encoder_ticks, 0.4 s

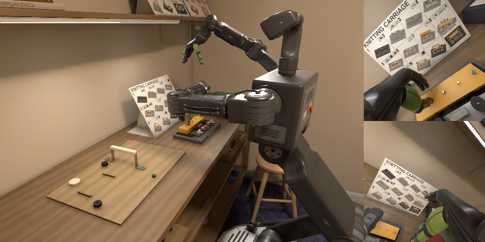R joints 114 35 -78 80 -101 93 -136, 561 -179 385, 0 0 -100, 100 0 0, 96, tips 15 -12 123, 21 106 124, 4 106 125, -13 107 122, -28 104 102. L joints 84 3 -91 83 48 -86 89, 530 -72 83, -1 -1 -100, -99 -11 1, 22, tips 14 -28 124, 24 -64 126, 7 -65 126, -10 -40 66, -21 -39 60. Torso joints 362. Base. Camera -205 950 574, 56 -74 -37, -80 -59 -1
3350,2442,1162,2961,899,3107,504,96,15,-12,123,21,106,124,4,106,125,-13,107,122,-28,104,102,3009,2087,1016,2997,2594,1065,3056,22,14,-28,124,24,-64,126,7,-65,126,-10,-40,66,-21,-39,60,362,0,0,2048

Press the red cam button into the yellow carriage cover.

3351,2442,1162,2961,899,3107,504,96,15,-12,123,21,106,124,4,106,125,-13,107,122,-28,104,102,3011,2088,1015,3002,2590,1059,3058,21,18,-31,124,24,-67,126,7,-67,126,-10,-40,66,-21,-39,60,362,0,0,2048
